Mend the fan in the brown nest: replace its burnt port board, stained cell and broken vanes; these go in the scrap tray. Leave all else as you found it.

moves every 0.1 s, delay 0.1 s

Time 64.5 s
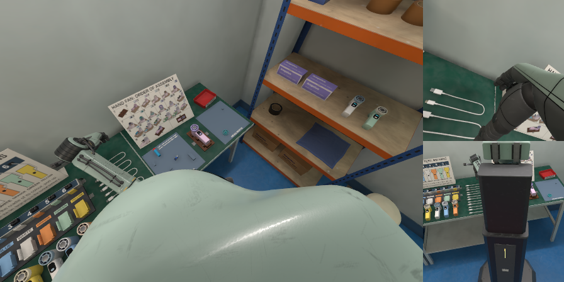C560 R359679335500600500455500589115t519487648i527625649m505626650r484626645e447652270 E473560

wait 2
Ri501500500m501500500r500488501
Ri502500500m502500500r500451492
Ri503500500m502500500r502430465
Rm502500500r503439437
Rr504471444
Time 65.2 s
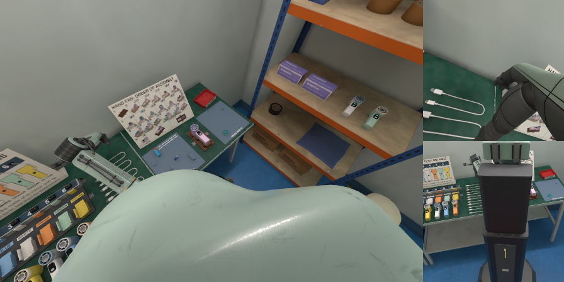C560 R359679335500600500455500589115t519487648i529625649m507626650r483578637e447652270 E473560

hold
Rr500500491
Ri500499500
R504500500500498500500t500504501i500494501m500496500
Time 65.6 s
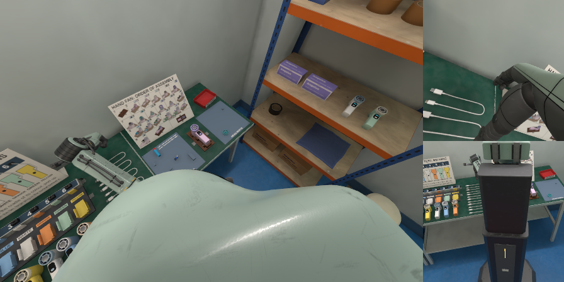C560 R359679335500600500455500589115t519487647i530625649m508626650r487549581e447652270 E473560

R511499500500495500500t500507501i500491501m500493500
R522498499500491500500t500510501i500489500m500490500
R532498499500487500500t500510500i500489500m500489500
R538499499500484500500t500510500i500489500m500489500
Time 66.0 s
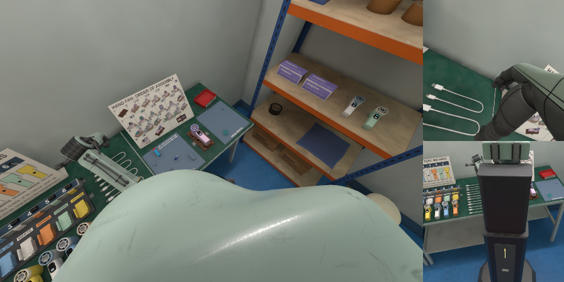C560 R365679335500600500448500586104t520494649i530615650m508619650r487549580e452654269 E473560

R540500499500482500500t500511500i500490500m500489500
R541502498499482500500t500511500i500489500m500489500
R541505499499482500500t500512500i500496500m500489500
R541508499499482499500t500504500i501496500m500495500
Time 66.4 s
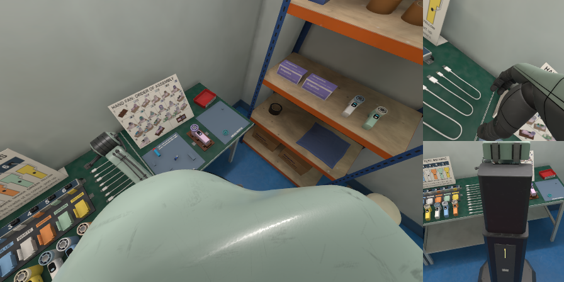C560 R382679334499600501428499569077t520507649i530602650m508605650r487549580e466660266 E473560

R541511499499483499500t500503500i500497500m500495500
R540513499500483500500t500499500i501500500m501500500
R538515499500483500500t500509500i500497500m500495500r500500498
R532513499499486499500t500501500i500498500m500498500r500500499
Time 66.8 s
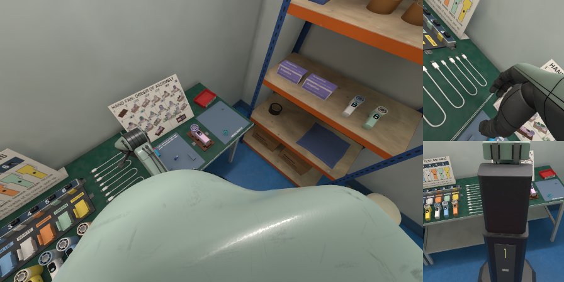C560 R400683333499600501412499547066t520513649i531598650m508598650r487549580e478663262 E473560

R523510499499491499500t500502500i500499500
R512506500500495499500i500499500r500500501
R504502500
R501500500
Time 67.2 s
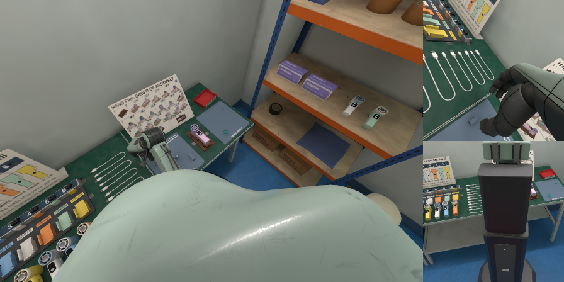C560 R411688333499600501405499532061t520516649i531596650m508596650r487549579e482664260 E473560

hold
hold
B500500501
B500500504
B500500509
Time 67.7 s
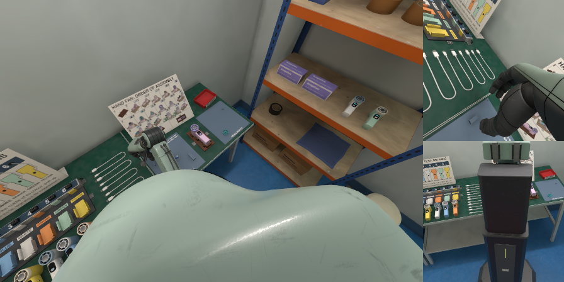C560 R411688333500600500405500532061t520516649i531596650m508596650r487549580e482664260 E473560

B499500513
B499500517
B499500521
R499500499 B499500525
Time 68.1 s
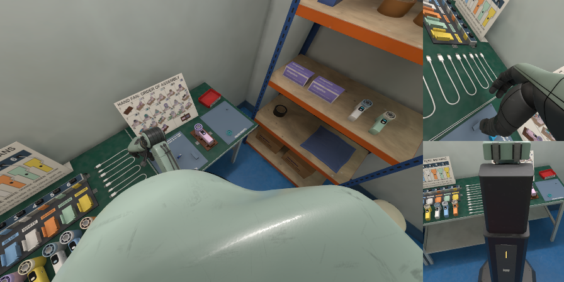C560 R411688333500600500405500532061t520516649i531596650m508596650r487549580e483664261 E473560

B499500528
B499500532
B498500536
B498500540
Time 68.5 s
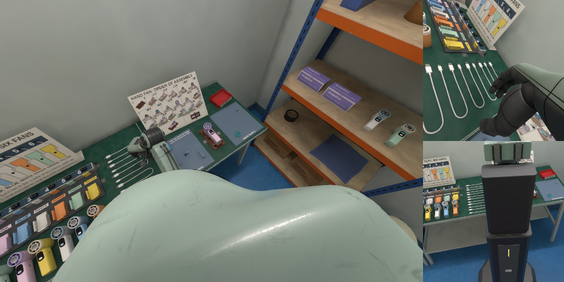C560 R411688333500600500405500532061t520516649i531596650m508596650r487549580e483664260 E473560

B498500543
B498500546
B498500549
B497500552
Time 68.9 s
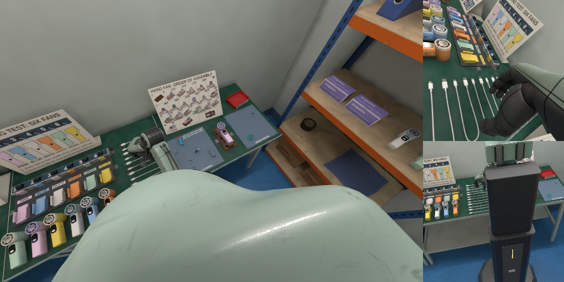C560 R411688333500600500405500532061t520516649i531596650m508596650r487549580e483664261 E473560

B497500554
R500500499500499500500 B497500557
B498500559
B497500561
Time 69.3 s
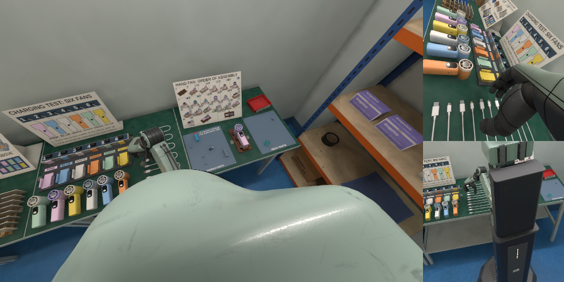C560 R411688333500600500405500531061t520516649i531596650m508596650r487549580e483664261 E473560

B497500563
B497500565
B497500567
B497500568
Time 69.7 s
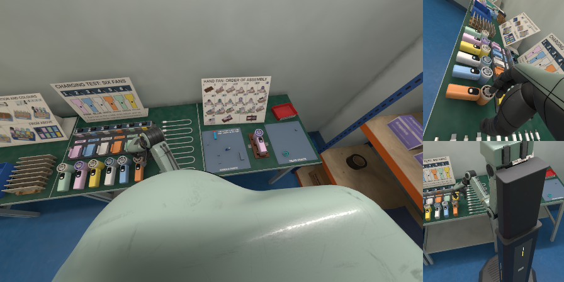C560 R411688333500600500405500531061t520516649i531596650m508596650r487549580e483664261 E473560

B497500568
B497500569
B497500570
B496500570
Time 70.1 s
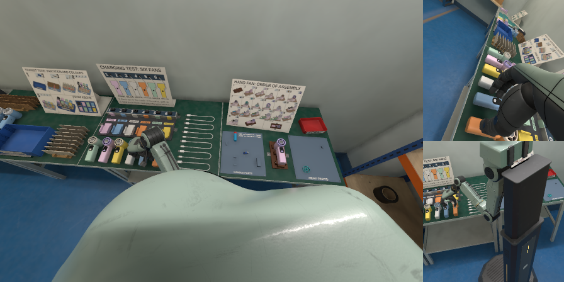C560 R411688333500600500405500531061t520516649i531596650m508596650r487549580e483664261 E473560

B496500569
B497500570
B497500569
B497500568
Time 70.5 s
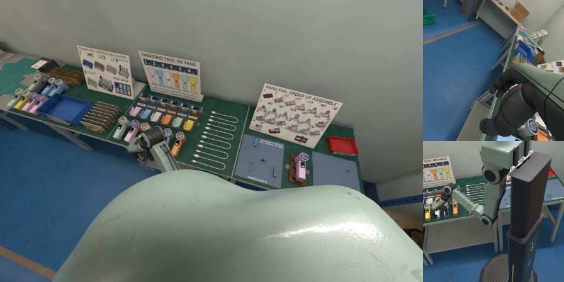C560 R411688333500600500405500531061t520516649i531596650m508596650r487549580e483664261 E473560

B497500567
B497500566
B497500564
B497500562
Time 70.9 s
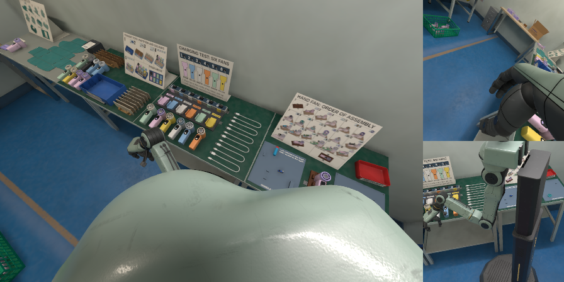C560 R411688333500600500405500531061t520516649i531596650m508596650r487549580e483664261 E473560

B497500561
B497500558
B497500556
B497500554
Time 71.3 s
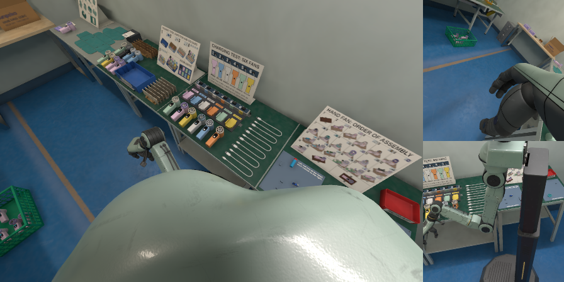C560 R411688333500600500405500531061t520516649i531596650m508596650r487549580e483664261 E473560

B497500551
B498500548
B498500544
R500500501 B498500541
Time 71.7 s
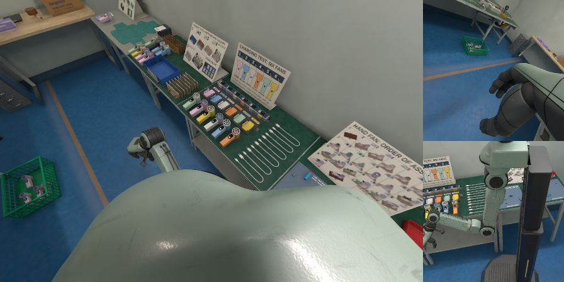C560 R411688333500600500405500531061t520516649i531596650m508596650r487549580e483664261 E473560

B498500538
B498500535
B498500531
B499500527
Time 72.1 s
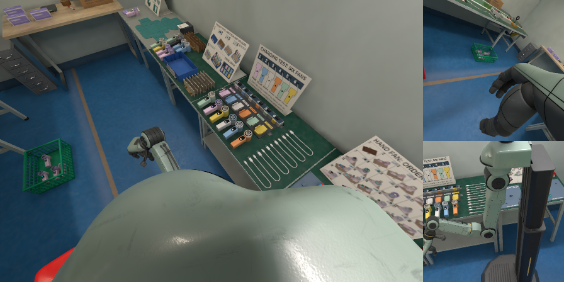C560 R411688333500600500405500531061t520516649i531596650m508596650r487549580e483664261 E473560

B499500523
B499500519
R501500500 B499500515
B500500511
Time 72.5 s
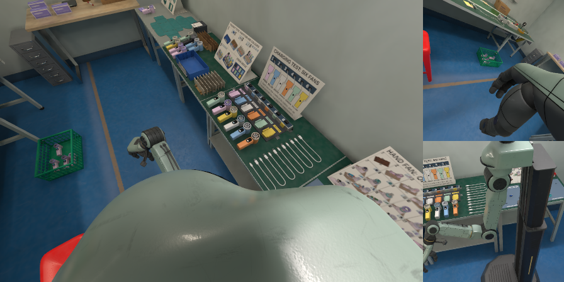C560 R411688333500600500405500531061t520516649i531596650m508596650r487549580e482664261 E473560

B500500507
R500500501
B497500500
B491500499
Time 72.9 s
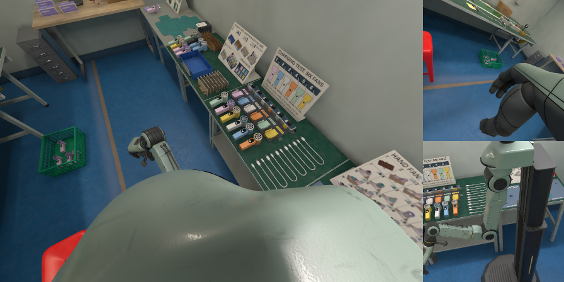C560 R411688333500600500405500531061t520516649i531596650m508596650r487549580e482664260 E473560

B484500499
B478500500
B472500500
R501499499500501500500 B466500500
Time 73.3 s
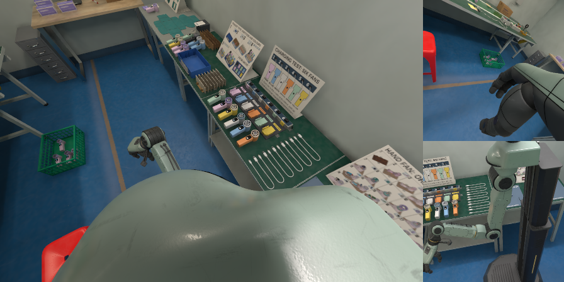C560 R411688333500600500405500531061t520516649i531596650m508596650r487549580e482664262 E473560

B460500500
B456500500
B451500500
B447500499
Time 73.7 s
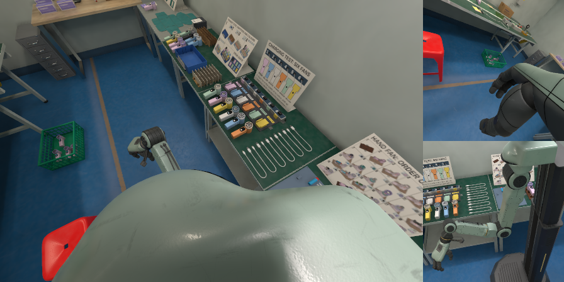C560 R411688333500600500405500532061t520516649i531596650m508596650r487549580e481664263 E473560

B444500499
B441500499
R500500500 B439500499
B438500498
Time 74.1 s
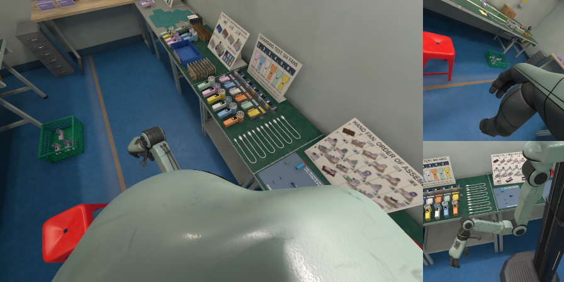C560 R411688333500600500405500532061t520516649i531596650m508596650r487549580e481664263 E473560

B437500498
B438500498
B439500499
B440500499
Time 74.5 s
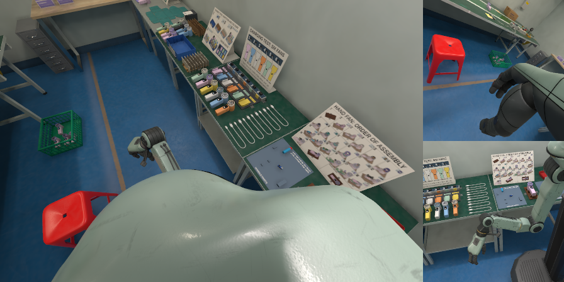C560 R411688333500600500405500532061t520516649i531596650m508596650r487549580e481664264 E473560

B442500499
B446500499
B450500499
B453500499
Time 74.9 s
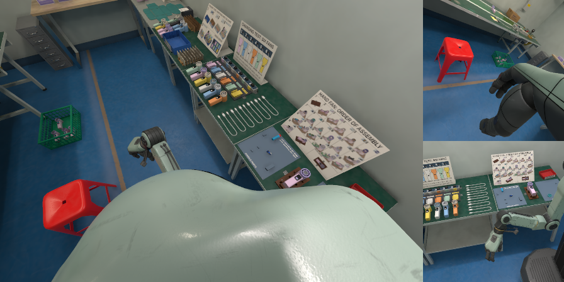C560 R411688333500600500405500532061t520516649i531596650m508596650r487549580e481664263 E473560

B458500499
B464500499
B469500499
B475500499
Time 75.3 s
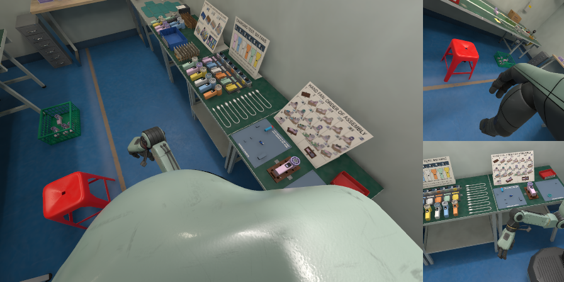C560 R411688333500600500405500532061t520516649i531596650m508596650r487549580e481664263 E473560

B482500499
B488500500
hold
B499500498
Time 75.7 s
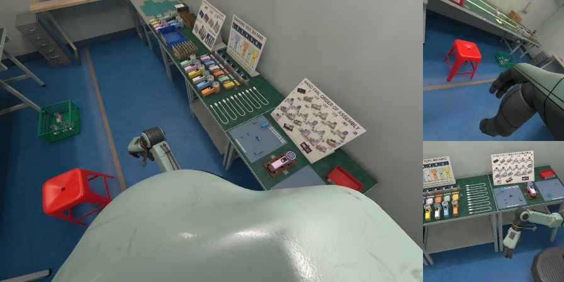C560 R411688333500600500405500532061t520516649i531596650m508596650r487549580e482664261 E473560

B501500494
B501500489
B501500483
B501500479
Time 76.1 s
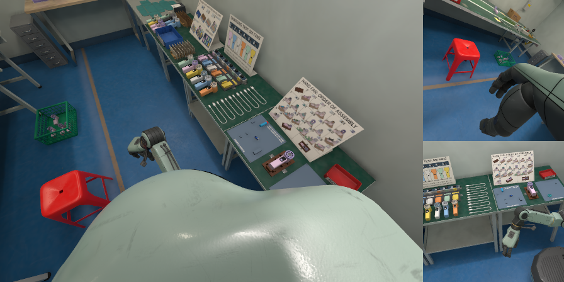C560 R411688333500600500405500532061t520516649i531596650m508596650r487549580e482664260 E473560

B502500475
B502500470
R500500501 B502500466
B502500462
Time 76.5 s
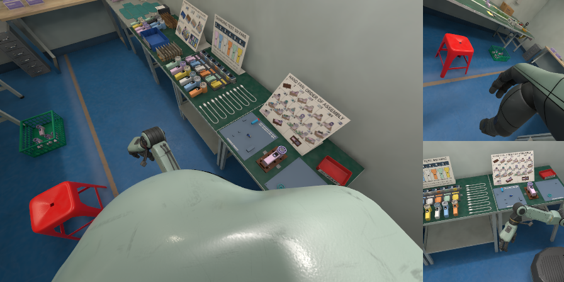C560 R411688333500600500405500532061t520516649i531596650m508596650r487549580e482664260 E473560

R501500500 B502500458
B503500454
B503500451
B503500448
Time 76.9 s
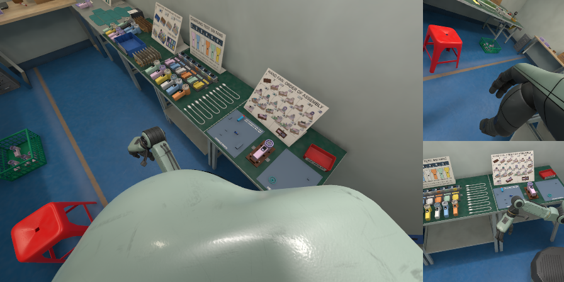C560 R411688333500600500405500532061t520516649i531596650m508596650r487549580e482664260 E473560

B503500445
B503500442
B504500439
B504500437
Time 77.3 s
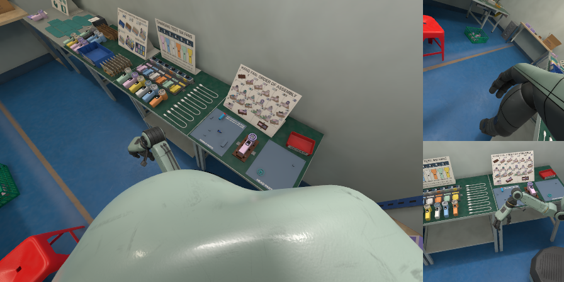C560 R411688333500600500405500532061t520516649i531596650m508596650r487549580e482664260 E473560

R500500501 B504500435
B504500434
B504500432
B504500432
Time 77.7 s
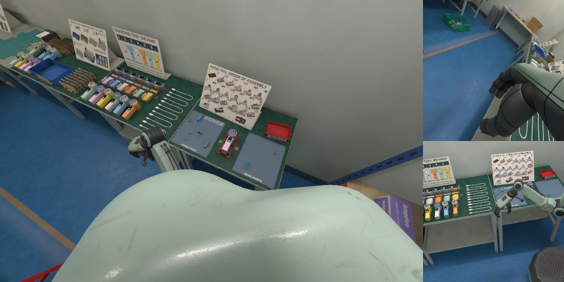C560 R411688333500600500405500532061t520516649i531596650m508596650r487549580e482664260 E473560

B504500431
B504500431
B504500431
B504500431
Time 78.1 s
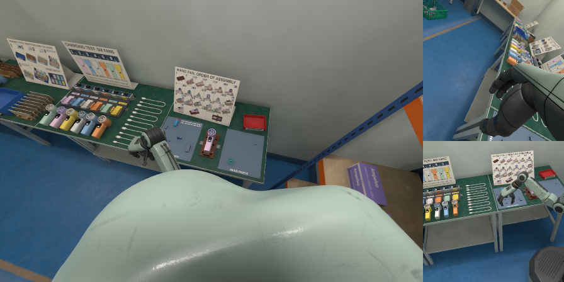C560 R411688333500600500405500532061t520516649i531596650m508596650r487549580e482664260 E473560

B504500432
B504500434
B504500435
B504500437
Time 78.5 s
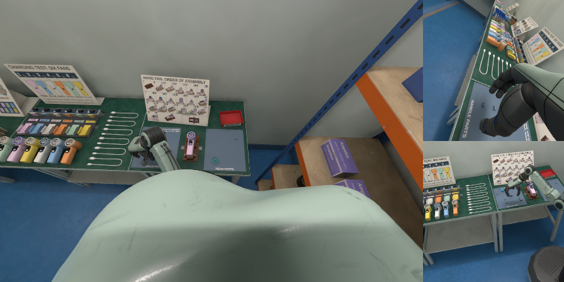C560 R411688333500600500405500532061t520516649i531596650m508596650r487549580e481664260 E473560

B504500439
B503500441
B503500444
B503500448
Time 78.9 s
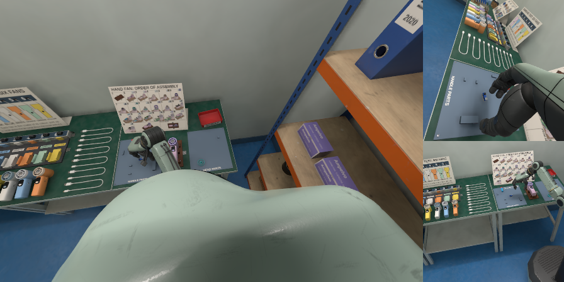C560 R411688333500600500405500532061t520516649i531596650m508596650r487549580e482664260 E473560

B503500451
B503500454
B503500457
R500500499 B503500461
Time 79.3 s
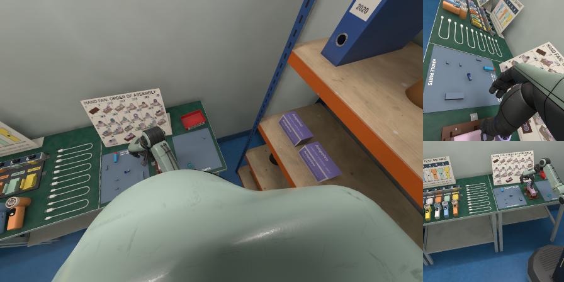C560 R411688333500600500405500532061t520516649i531596650m508596650r487549580e482664260 E473560

B502500466
B502500470
B501500475
B501500479
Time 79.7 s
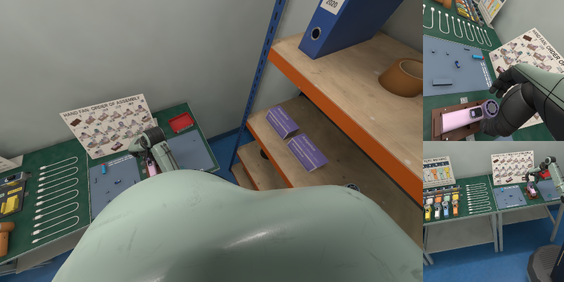C560 R411688333500600500405500532061t520516649i531596650m508596650r487549580e482664260 E473560

B501500484
R499500499 B501500489
B501500494
hold
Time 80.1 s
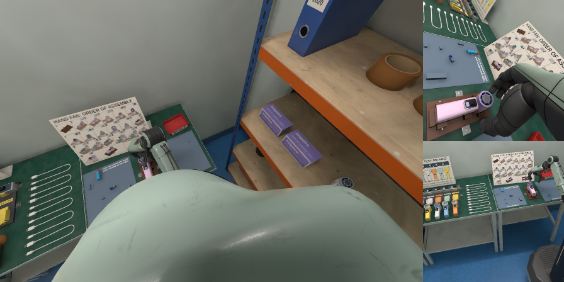C560 R411688333500600500405500532061t520516649i531596650m508596650r487549580e482664260 E473560

hold
hold
E504500
E523500
E553500
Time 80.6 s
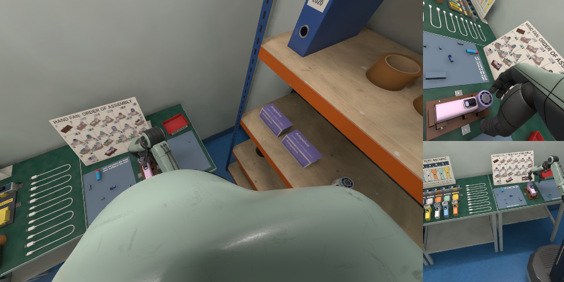C560 R412688334500600500406500533061t520516649i531596650m508596650r487549580e483664261 E474560

E586500
E611499
E622499
E615499
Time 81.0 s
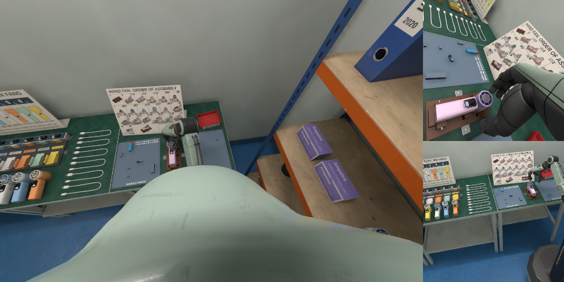C560 R455688358500600500424500565061t520516649i531596650m508596650r487549580e494664264 E496560

E593500
E558500
hold
R501500500
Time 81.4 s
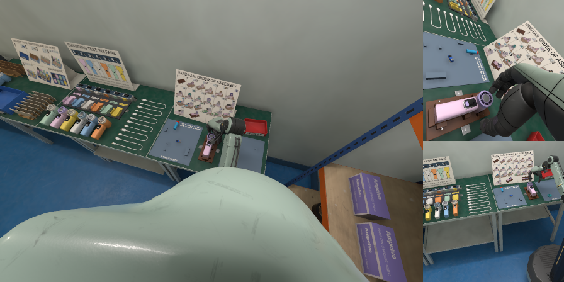C560 R505688365500600500454500589061t520516649i531596650m508596650r487549580e506664263 E518560

hold
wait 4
R500499500
Re501507503
Re501512505
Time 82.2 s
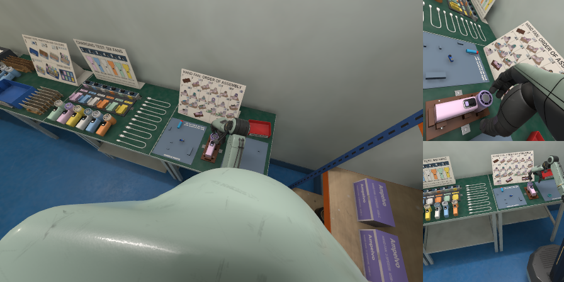C560 R508688365500600500456500590061t520516649i531596650m508596650r487549580e506664263 E519560

Re502514506
Re502512506
R500500500e501510505
Re501505503
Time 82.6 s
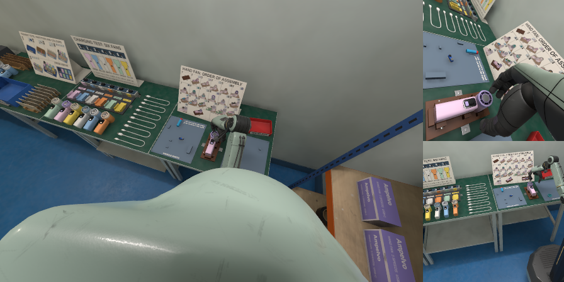C560 R508682365500600500456500590061t520516649i531596650m508596650r487549580e507664266 E519560

hold
hold
hold
hold
R499500502500497500500
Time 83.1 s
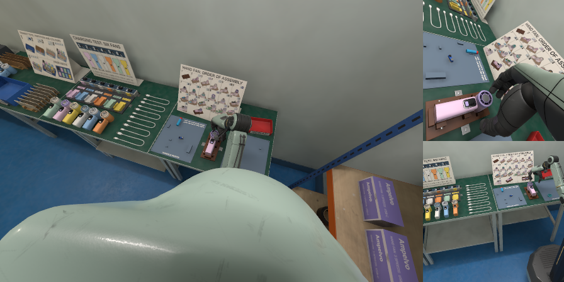C560 R508680365500600500456500590061t520516649i531596650m508596650r487549580e507663266 E519560

R498499504500493500500
R498498506500489500500
R498498509500485500500
R497499510500483501500
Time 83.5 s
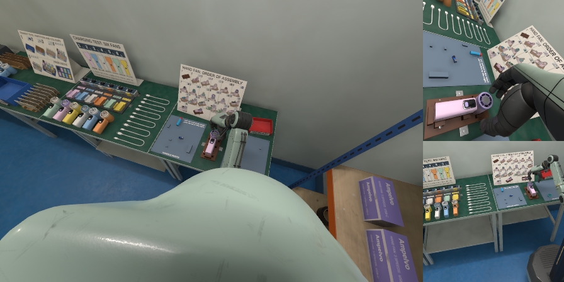C560 R507680366501600500447500585061t520516649i531596650m508596650r487549580e508663270 E519560

R496499510500482501500
R496501510500482500500
R496503511500482500500
R496505510500482500500
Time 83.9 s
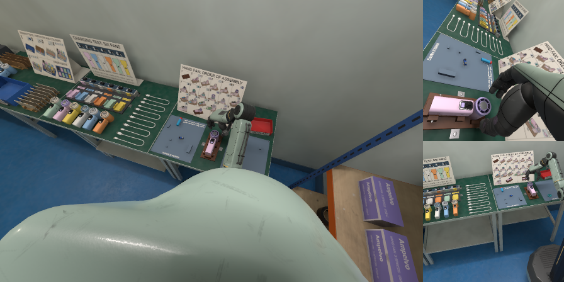C560 R506680371500600500426500567061t520516649i531596650m508596650r487549580e511659279 E519560

R497506510500482500500
R497508510500483500500
R497508509500484500500
R497506507500488500500
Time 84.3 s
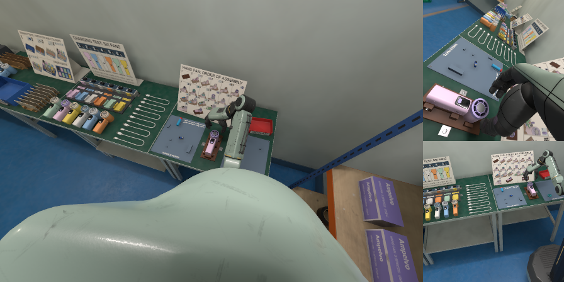C560 R504683375500600500410500544061t520516649i531596650m508596650r487549580e513655289 E519560

R498504504500493501500
R500502502500496500500
hold
R500500500500500500500
